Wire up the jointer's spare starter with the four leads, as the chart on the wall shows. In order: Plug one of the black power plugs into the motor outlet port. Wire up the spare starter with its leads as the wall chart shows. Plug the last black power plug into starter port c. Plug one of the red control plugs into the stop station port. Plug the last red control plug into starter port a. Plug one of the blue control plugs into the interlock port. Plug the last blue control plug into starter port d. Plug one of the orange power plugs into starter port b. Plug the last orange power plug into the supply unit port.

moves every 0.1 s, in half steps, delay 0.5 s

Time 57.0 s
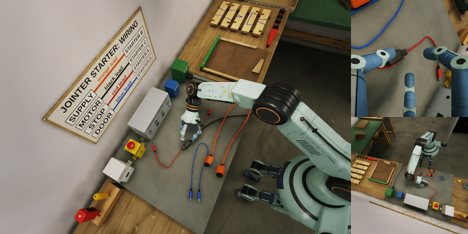C565 R495708313477563426403480513050t500467647i528517647m472517647e565623312

hold
hold
R497510493
R495520487
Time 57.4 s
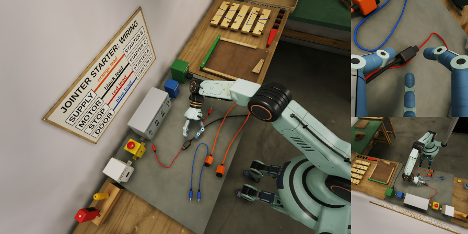C565 R498712316478557420403492521050t500467647i528517647m472517647e565629316

R492532477
R489536473
R485532475
R485524480
R484514484
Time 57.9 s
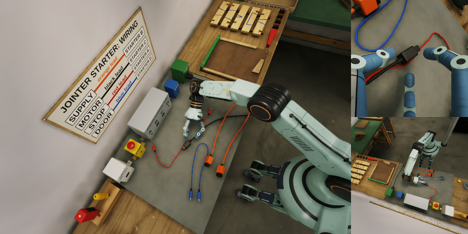C565 R498713316478557420403492521050t500467647i528517647m472517647e564630315

R486510485t500506500i495497500m506496500
R491506492t500512500i489494500m511493500
R497506498t500512500i489493500m510493500
R500506500t500502499i497498499m503498499
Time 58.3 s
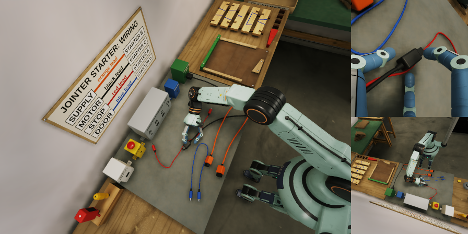C565 R496720310478557420402492521050t500467647i528517647m472517647e562633314

Rt500508497i491495496m510493495
Rt500514494i485492492m517489491
Rt500518493i482489490m521486489
Rt500518493i484491491m520485488
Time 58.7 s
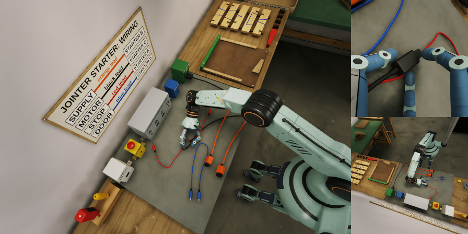C565 R493722308478557421403492521035t500474647i522513647m479513647e560634313

hold
R499498497m516484489
R499492497
R498480499
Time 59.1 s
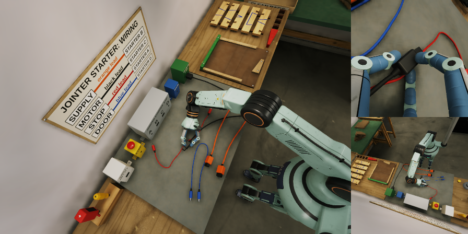C565 R493723308478557421403492521024t500478646i514508644m484513646e560635313

R500472500t500513494i493498497m513485491
R500470500t500511495i498500500m511487493
R500474500
R500484500t500512494i496499499m513485491
